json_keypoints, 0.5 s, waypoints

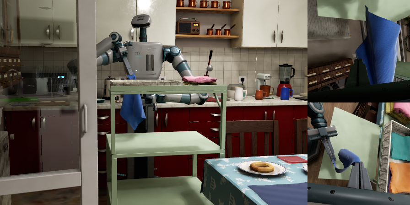R 584 -172 1220, 31 34 -89, 95 0 33, 2. L 511 -159 1013, 50 -85 -16, 86 51 0, 2. Base. Camera 2793 -467 1301, -97 20 -12, 20 98 1
{"right": {"points": [547.5, -213.5, 1326.1, 573.9, -172.2, 1216.0, 594.5, -172.2, 1223.1]}, "left": {"points": [451.0, -56.4, 1031.9, 520.3, -153.2, 1013.1, 501.5, -164.2, 1013.1]}, "base": [0.0, 0.0, 0.000]}

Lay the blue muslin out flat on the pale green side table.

{"right": {"points": [549.1, -220.9, 1322.5, 576.4, -180.0, 1212.6, 595.3, -179.9, 1219.1]}, "left": {"points": [484.7, -12.0, 1083.3, 535.2, -108.0, 1031.1, 516.7, -115.7, 1031.1]}, "base": [-0.1, 0.0, 0.000]}
